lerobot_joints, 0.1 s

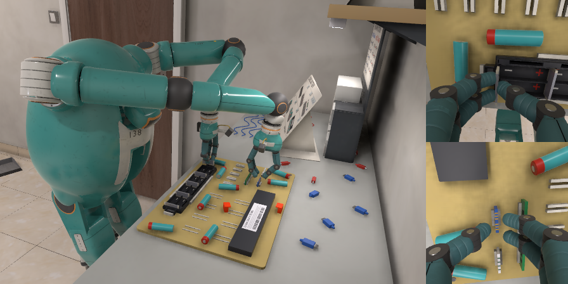R joints 101 -7 -90 18 -72 85 43, 515 115 53, -8 0 -100, -100 0 8, 13, tips 0 -16 146, 12 15 147, -12 15 147. L joints 95 55 -95 128 -95 74 2, 322 137 49, 0 8 -100, 0 -100 -8, 0, tips 0 7 145, 12 -7 146, -12 -7 146. Torso joints 487. Base. Camera 680 -846 550, -31 87 -38, 93 35 6
{"right_j1.pos": 101.0, "right_j2.pos": -7.1, "right_j3.pos": -90.3, "right_j4.pos": 17.8, "right_j5.pos": -71.6, "right_j6.pos": 84.6, "right_j7.pos": 43.1, "right_grip.pos": 11, "right_thumb_x.pos": 0.0, "right_thumb_y.pos": -15.8, "right_thumb_z.pos": 145.5, "right_index_x.pos": 11.5, "right_index_y.pos": 14.7, "right_index_z.pos": 147.1, "right_middle_x.pos": -11.5, "right_middle_y.pos": 14.7, "right_middle_z.pos": 147.0, "left_j1.pos": 95.3, "left_j2.pos": 55.0, "left_j3.pos": -94.8, "left_j4.pos": 127.7, "left_j5.pos": -94.9, "left_j6.pos": 73.9, "left_j7.pos": 2.3, "left_grip.pos": 0, "left_thumb_x.pos": 0.0, "left_thumb_y.pos": 7.3, "left_thumb_z.pos": 145.0, "left_index_x.pos": 11.5, "left_index_y.pos": -7.5, "left_index_z.pos": 146.0, "left_middle_x.pos": -11.5, "left_middle_y.pos": -7.0, "left_middle_z.pos": 146.3, "t1.pos": 487.0, "forward.pos": 0.0, "left.pos": 0.0, "turn_left.pos": 0.0}

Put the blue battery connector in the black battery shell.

{"right_j1.pos": 100.7, "right_j2.pos": -7.0, "right_j3.pos": -90.4, "right_j4.pos": 18.1, "right_j5.pos": -71.7, "right_j6.pos": 84.3, "right_j7.pos": 43.3, "right_grip.pos": 10, "right_thumb_x.pos": 0.0, "right_thumb_y.pos": -14.7, "right_thumb_z.pos": 145.0, "right_index_x.pos": 11.5, "right_index_y.pos": 13.1, "right_index_z.pos": 146.7, "right_middle_x.pos": -11.5, "right_middle_y.pos": 13.6, "right_middle_z.pos": 146.5, "left_j1.pos": 95.1, "left_j2.pos": 54.9, "left_j3.pos": -94.8, "left_j4.pos": 127.4, "left_j5.pos": -94.6, "left_j6.pos": 73.9, "left_j7.pos": 1.7, "left_grip.pos": 0, "left_thumb_x.pos": 0.0, "left_thumb_y.pos": -7.5, "left_thumb_z.pos": 137.8, "left_index_x.pos": 11.5, "left_index_y.pos": 3.5, "left_index_z.pos": 141.1, "left_middle_x.pos": -11.5, "left_middle_y.pos": 4.3, "left_middle_z.pos": 141.0, "t1.pos": 487.0, "forward.pos": 0.1, "left.pos": 0.1, "turn_left.pos": 0.0}
